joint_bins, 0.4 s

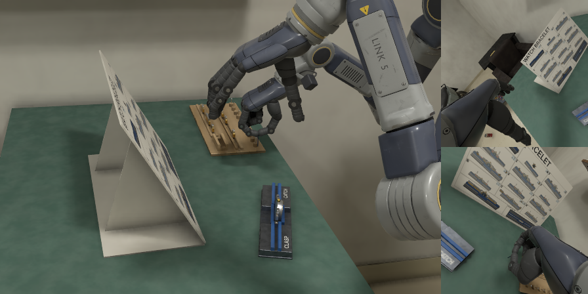R joints 39 26 -63 112 12 -87 19, 470 -113 97, 1 -4 -100, 97 23 0, 0, tips 18 40 106, 20 52 108, 7 45 63, -11 43 56, -22 42 51. L joints 60 71 -35 111 62 -115 23, 437 321 341, 0 0 -100, -100 0 0, 96, tips 15 12 123, 21 -106 124, 4 -106 125, -13 -107 122, -28 -104 102. Torso joints 589. Base. Camera 370 1132 676, 13 -89 -44, -99 -16 3

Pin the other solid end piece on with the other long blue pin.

74 143 121 120 126 125 159 0 127 125 129 128 129 129 128 128 128 128 128 128 128 128 128 128 128 128 128 128 128 128 255 128 128 128 128 128 128 128 128 128 128 128 128 128 128 128 129 128 128 128
